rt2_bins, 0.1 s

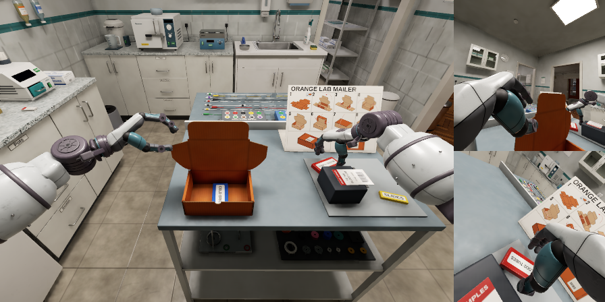R 856 -419 907, 4 -9 -99, 91 42 0, 81, tips 21 7 154, 30 109 154, 6 109 155. L 742 182 1087, 18 -86 -47, -75 19 -63, 40, tips 21 -28 153, 30 -88 154, 6 -88 155. Base. Head 0 38. Camera 202 0 1456, 79 0 -62, 0 -100 0

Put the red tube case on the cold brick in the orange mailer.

0 128 128 125 128 128 128 81 128 128 128 128 127 128 128 127 128 128 128 128 128 128 128 170 128 128 128 128 128 128 128 128 128 128 128 128 128 128
